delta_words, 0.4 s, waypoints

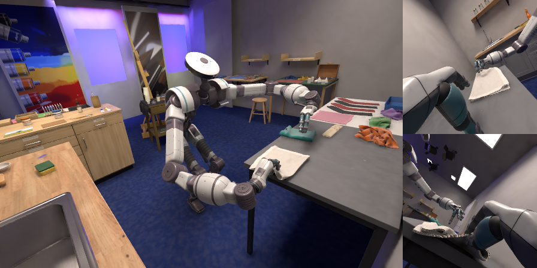R 314 562 769, 68 47 57, 36 -88 30, 0, tips 21 47 154, 30 67 155, 4 64 155. L 594 499 1059, -23 90 -36, 47 43 77, 119, tips 22 12 152, 30 -126 155, 6 -128 154. Base. Camera 1407, -3 41 91, 100 8 0

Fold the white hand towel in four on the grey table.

R right 4 up 11 away 4 tipnear 2 tipleft 3t504535485i499478490m502487493 L right 0 open 1t500500500i500497499 B500500500
